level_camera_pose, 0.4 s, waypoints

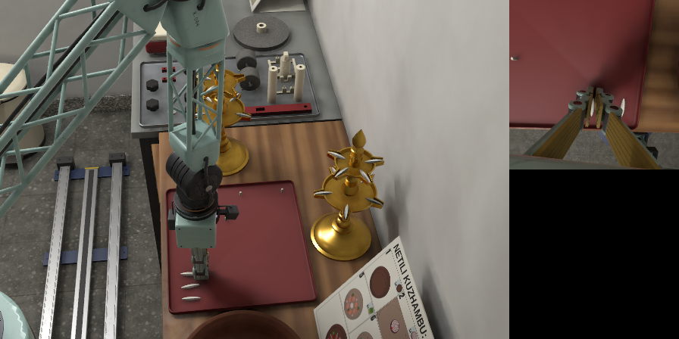R -102 1255 838, 0 100 0, 0 0 -100, 6. Camera 1283, 1 74 68, 100 -2 0
R474814459500600500500500400006

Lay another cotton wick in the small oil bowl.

R467788489500600500536500407007
